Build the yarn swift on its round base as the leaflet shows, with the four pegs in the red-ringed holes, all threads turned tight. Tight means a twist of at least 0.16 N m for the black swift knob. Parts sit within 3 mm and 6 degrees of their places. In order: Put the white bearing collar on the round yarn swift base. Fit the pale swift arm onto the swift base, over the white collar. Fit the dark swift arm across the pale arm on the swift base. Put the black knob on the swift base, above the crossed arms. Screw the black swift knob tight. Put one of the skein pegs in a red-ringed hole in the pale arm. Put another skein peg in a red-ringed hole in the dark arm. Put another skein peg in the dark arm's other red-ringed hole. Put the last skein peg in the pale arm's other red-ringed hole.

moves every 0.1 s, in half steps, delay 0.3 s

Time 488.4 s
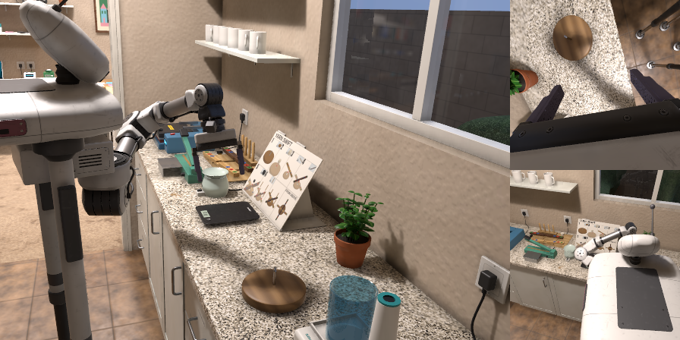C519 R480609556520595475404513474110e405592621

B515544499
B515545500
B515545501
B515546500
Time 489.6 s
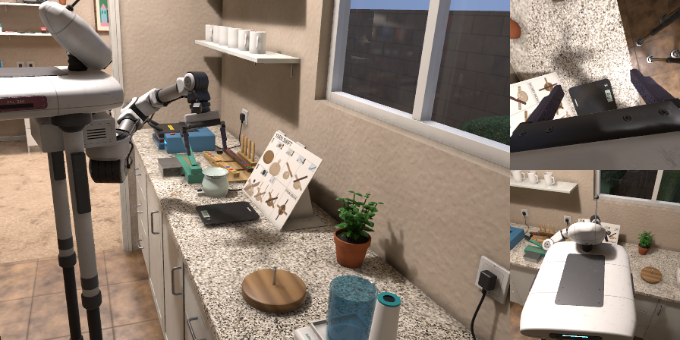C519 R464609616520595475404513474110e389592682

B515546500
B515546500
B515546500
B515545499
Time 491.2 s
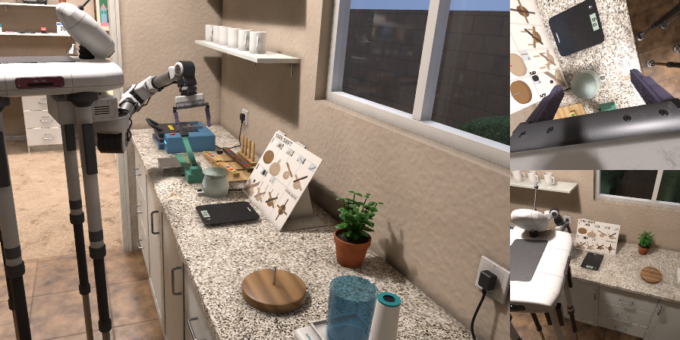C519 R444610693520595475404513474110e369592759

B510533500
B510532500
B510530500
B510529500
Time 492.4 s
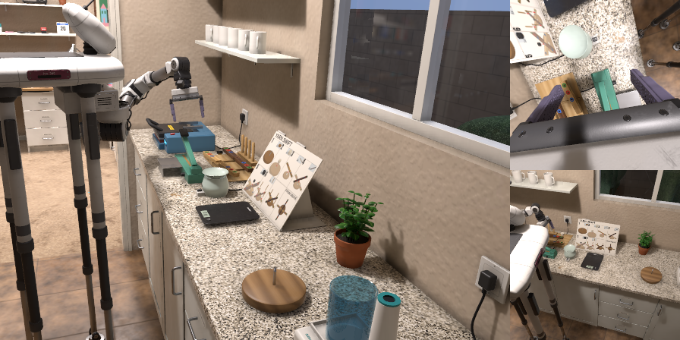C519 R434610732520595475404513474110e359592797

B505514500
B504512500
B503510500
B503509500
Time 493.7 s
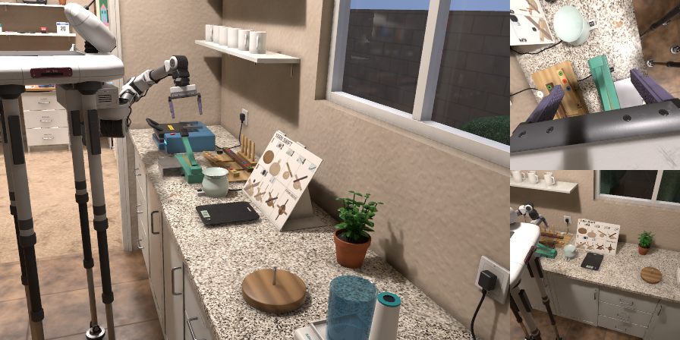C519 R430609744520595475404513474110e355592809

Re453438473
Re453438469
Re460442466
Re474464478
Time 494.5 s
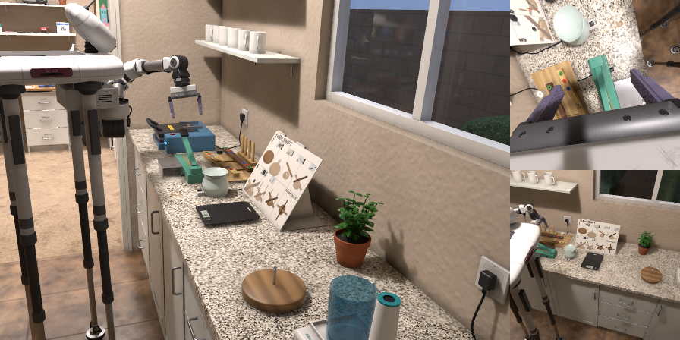C519 R430609744519595475404513474110e342573800

R513506506498494499460e511514509
R528516512497488498460e526534522
R550526522495480497460e542552531
R566534530493472496500e538542523
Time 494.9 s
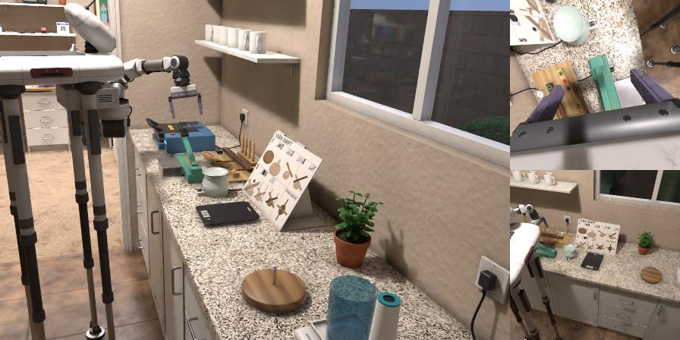C519 R430610744520595475404513474110e343574801

R576538534493468493460
R580540535491466492463
R581542537491466492500
R583542539491466492500
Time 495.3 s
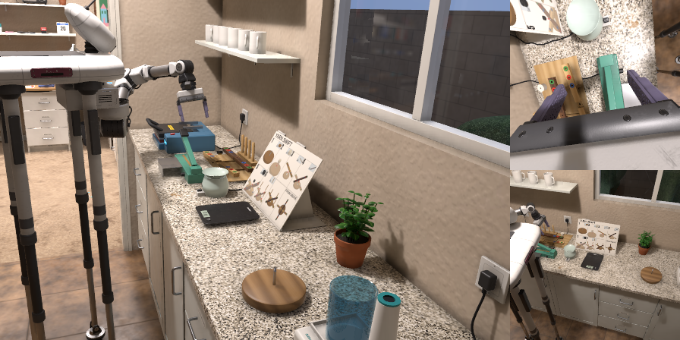C519 R442616749526593475411514457086e351582805

R583542538493466493500
R583540539493466493500
R583540539491464492500
R581540540491464492500
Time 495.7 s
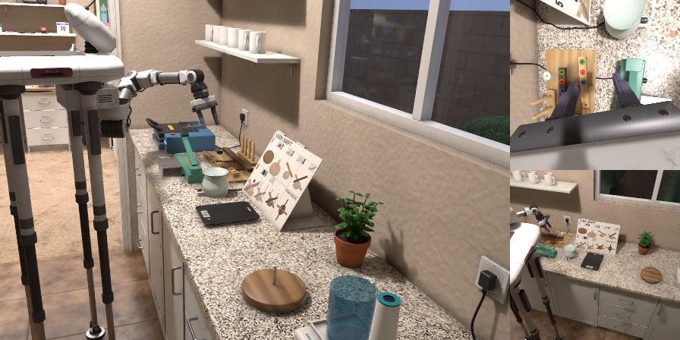C519 R460625757537590476425514436056e357584806

R581540540491466492500
R581540540491466492500
R580540539491466492500
R580540539493466493500
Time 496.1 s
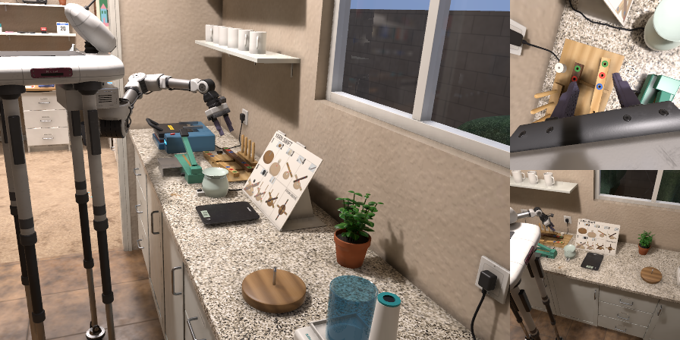C519 R477634765547586481444512418056e367586806

R581540540493464493500
R581540540491464492500
R580542542491466492500
R577546540491468492500
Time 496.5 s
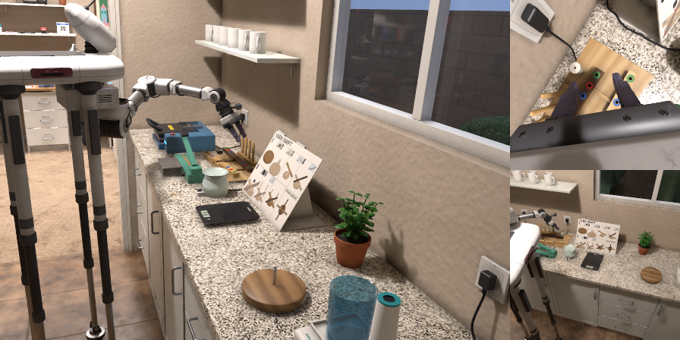C519 R495643773555583488467508406056e378589805

R563546532493472493500
R548548525496478495500
R535548519498484496500
R524550514498490496500
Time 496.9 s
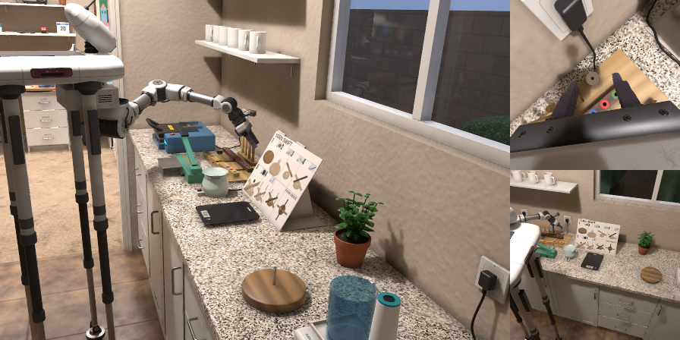C519 R512653781560580496491502400056e390595802

R513546509498494499500
R507536504
R502520501
R500506500
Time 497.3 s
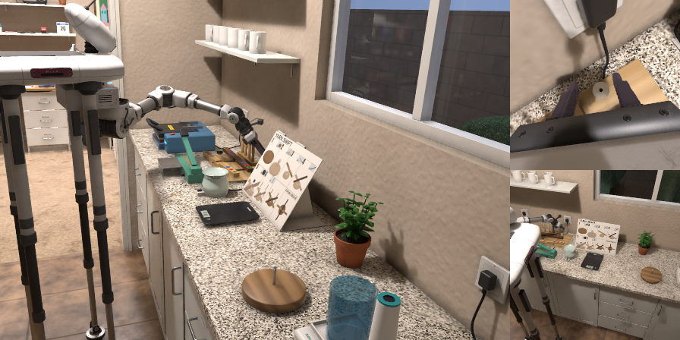C519 R518664785562578501501500400056e395601801

hold
hold
R498514496
R493528493
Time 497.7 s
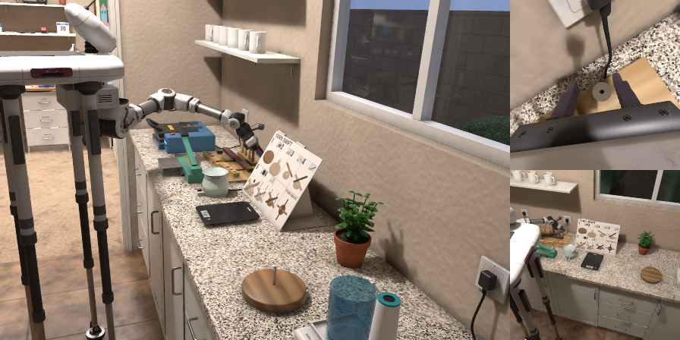C519 R519668785562578501502500400056e396602801

R493540493
R496544495
R498542496
R498534499
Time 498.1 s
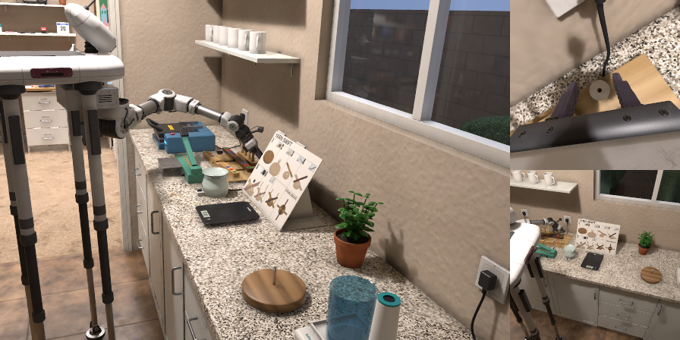C519 R518673784562578501502500400056e396604802

R500520500
hold
hold
R499500502500500500460
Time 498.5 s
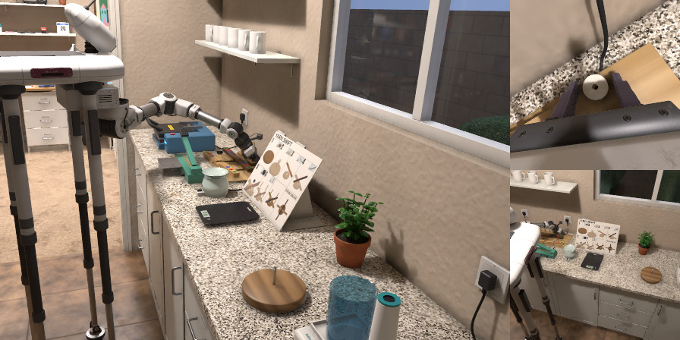C519 R518680783562578501502500400056e397608802

R499500502500500500460
R500500500500500500460
R501500498500500500460
R500500500500500500463
hold
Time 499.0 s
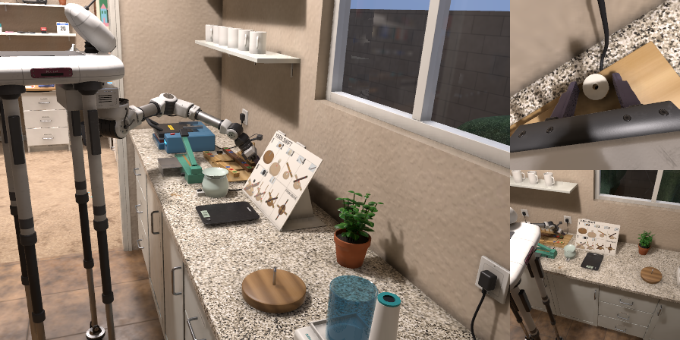C519 R518680784562578501502500400044e397608802

hold
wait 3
R500486500
R498468499500498500500
R491444496500496500500
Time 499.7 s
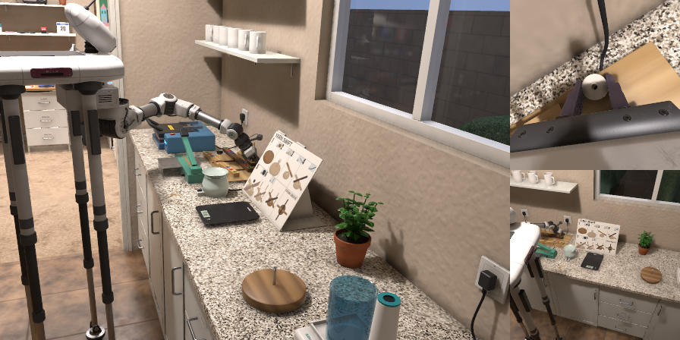C519 R518680783562578501502500400036e397608802

R481428492500494500500
R465420488500490500500
R451422484500484500500
R438432478500480500500
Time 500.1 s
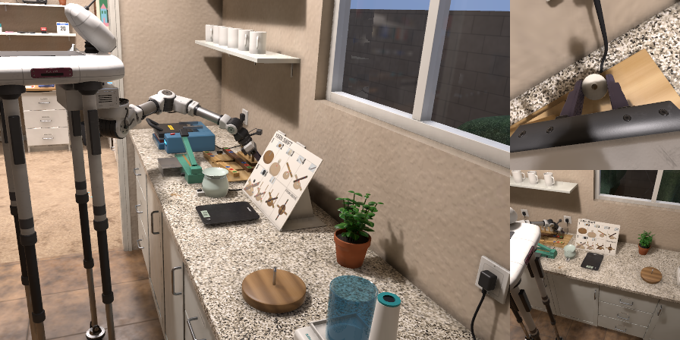C519 R516669783562578503505500400036e394601802

R430442475499476502500e452460507
R424448473499474502500e452490514
R421452474500474500500e457502514
R426456474500476500500e462508513
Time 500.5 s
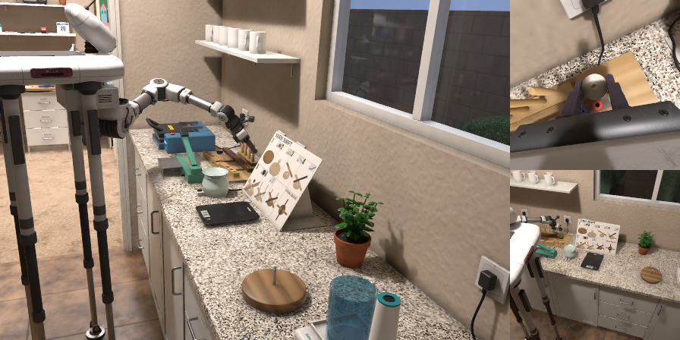C519 R503654778561578512519500402036e384589803

R434460477499478502500e470502509
R449472483499482502500e483490501
R466482489502488501500e489484498
R483492493
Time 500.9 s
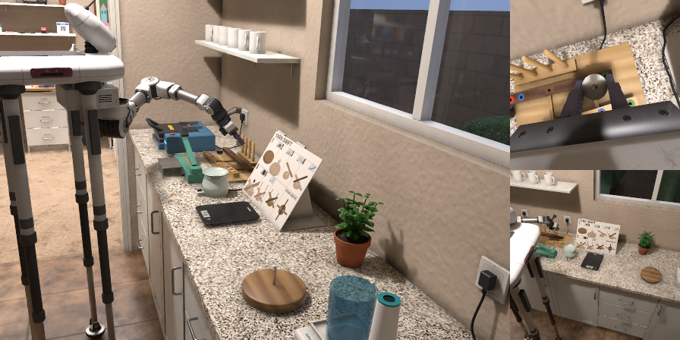C519 R487644773559578523537499407036e376589806

R496496499500498500500
hold
R500500500
hold
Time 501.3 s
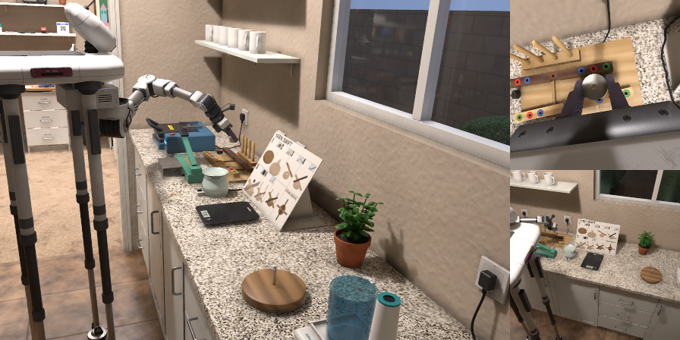C519 R482641771557578526542500409036e374587805

B500498497
B500494492
B500489486
B500485481
B500481476
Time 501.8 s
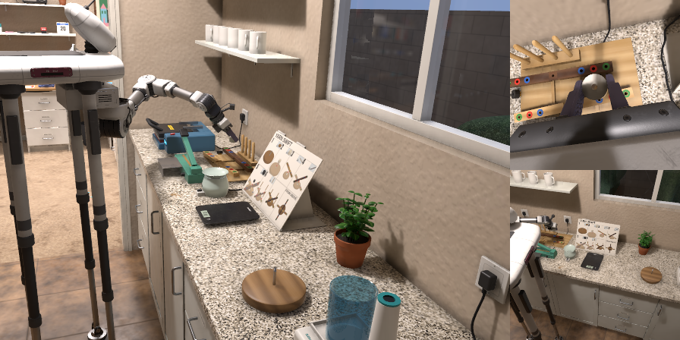C519 R483641770557578526541500409036e376587804

B499477471
B499473466
B499469462
B499466458
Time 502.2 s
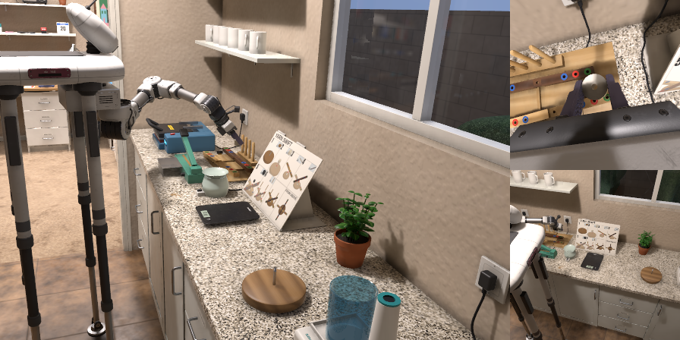C519 R491641753559578522536500407036e388587792

B499464454
B498462451
B498460449
B498458447
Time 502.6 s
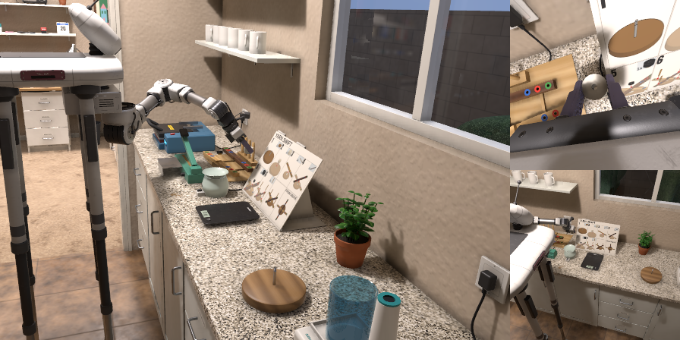C519 R504641718561578515524500403036e407587768

B498457446
B498457445
B498457445
B498457445
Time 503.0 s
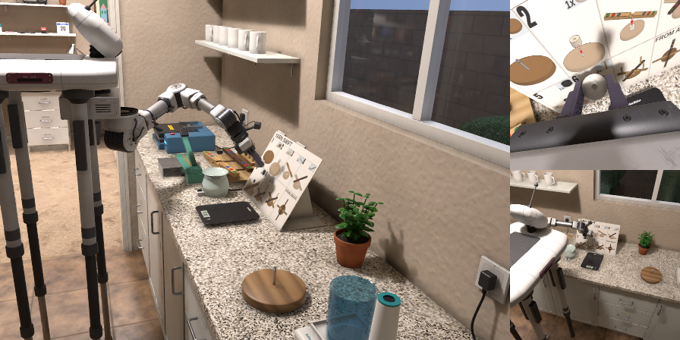C519 R515641670562578505509500400036e427587735

B498457446
B498458447
B498460450
B498463452
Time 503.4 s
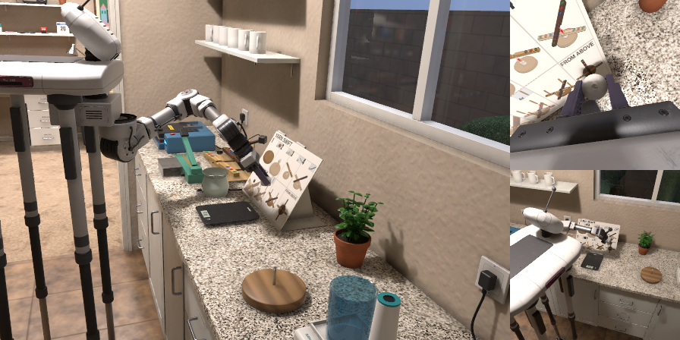C519 R518641619562578495492500400036e442587697

B499465455
B499468459
B499471464
B499474468
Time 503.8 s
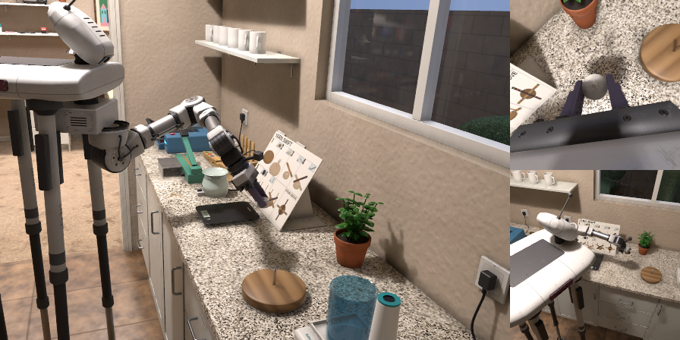C519 R513641572561578486477500403036e450587662

B500478472
B500482477
B500486483
B500491488
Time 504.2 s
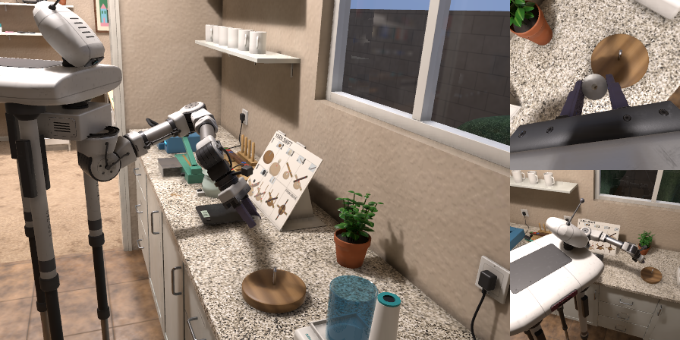C519 R505641540559578479467500406036e452587638

B500495494
hold
hold
hold
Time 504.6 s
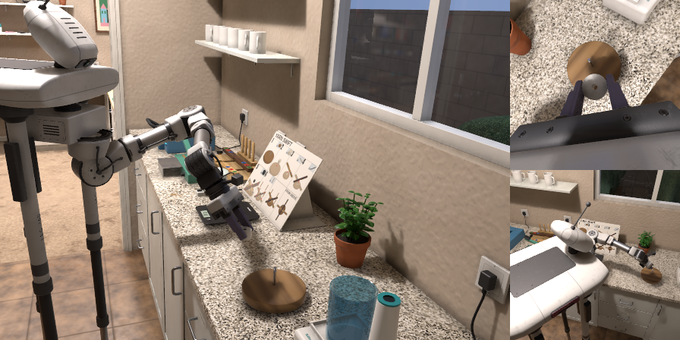C519 R501641526558578476462500407036e452587628

hold
hold
R510508500
R524520498
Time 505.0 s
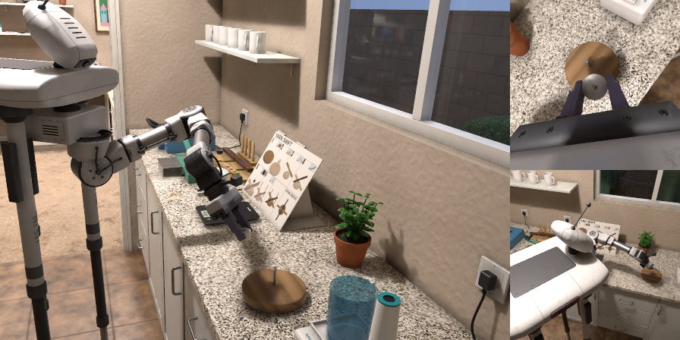C519 R501641526558578476462500407036e452587629

R541534499
R551544498
R551546498500502500500
R543544498
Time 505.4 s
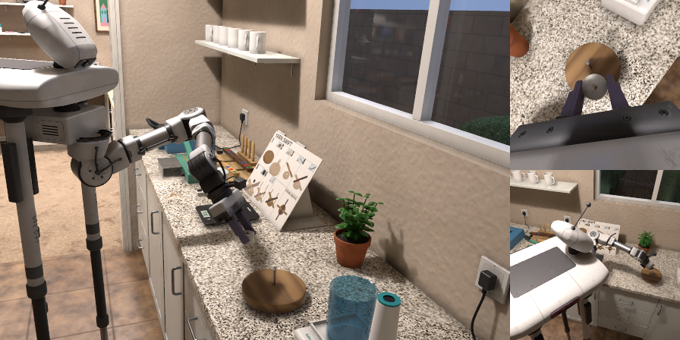C519 R506645526558578476462500407036e454590627

R531536499
R518528500
R508516500
hold
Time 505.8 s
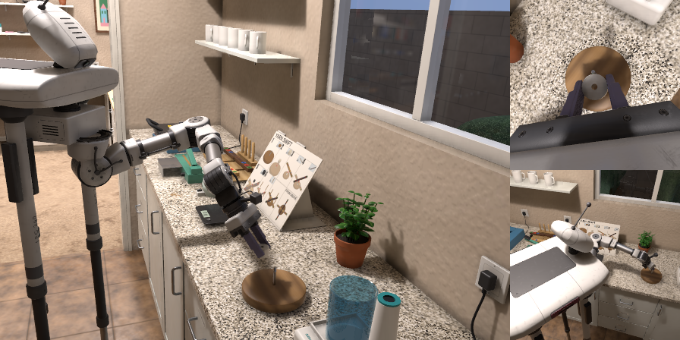C519 R515655525557578476461500408036e457597625

hold
hold
hold
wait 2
R515500494
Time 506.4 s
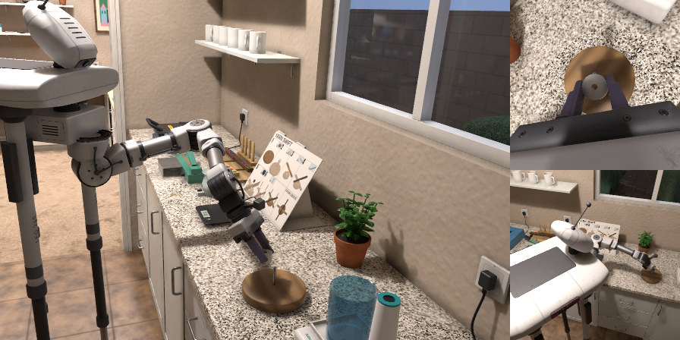C519 R516657525558578476461500408036e457598625

R528500489
R530504489
R522504491
R515506494
R509508496
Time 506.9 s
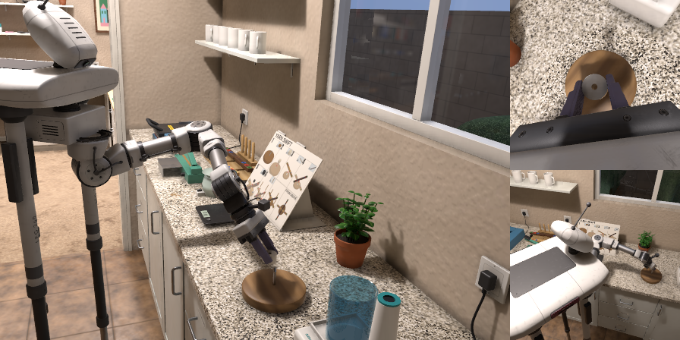C519 R521657524557578476461500408036e459599623

R506510499
R502510500
R498516500
R498522500
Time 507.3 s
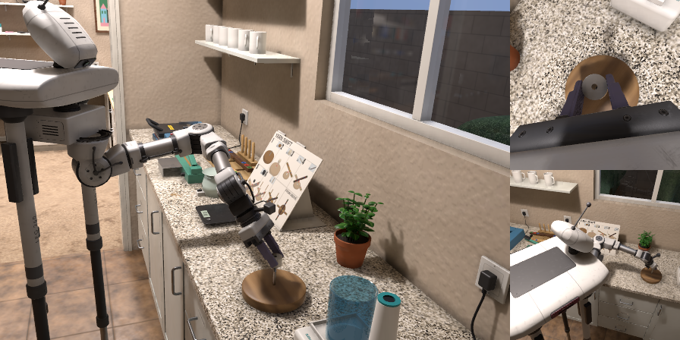C519 R523659523558578476461500408036e460601621

R500524500
R500520500
R500512500
hold
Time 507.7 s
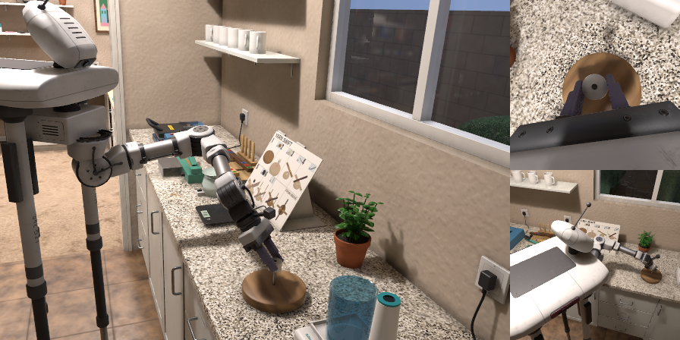C519 R523663523558578476461500408036e460603621

hold
hold
R500512500
R500524500
R500534500e502512500
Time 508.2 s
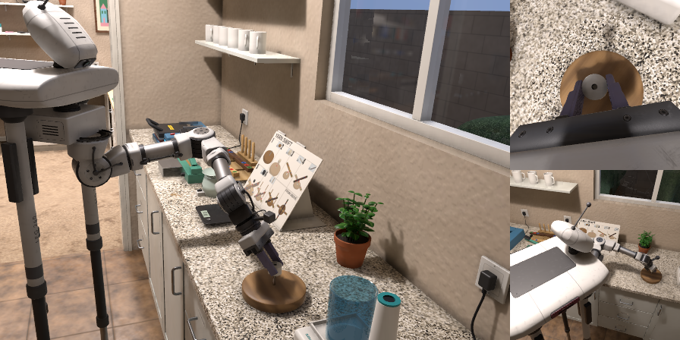C519 R523665523558578476461500408036e460604621

R500538500
R500532502
R500520500500500500524
R500510500
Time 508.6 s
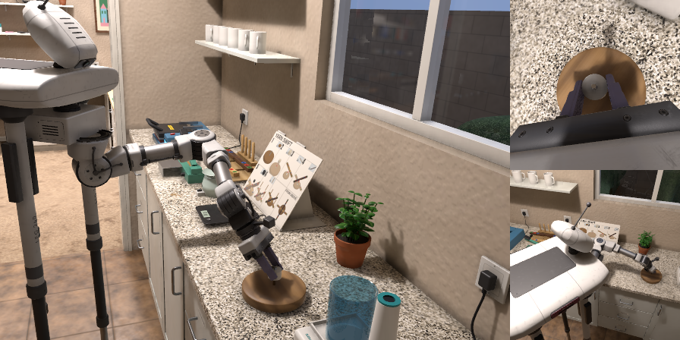C519 R523671523558578476461500408036e461607620

hold
hold
hold
hold
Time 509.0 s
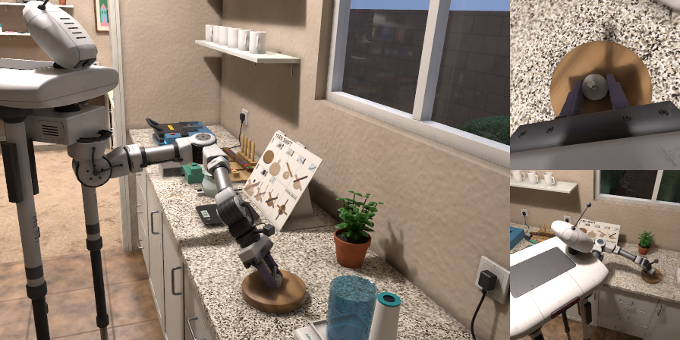C519 R523674523558578476461500408051e461609620

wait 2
R496482501500502500500
R491462506502506501500
R482440521502514501500
R476424537505524503490
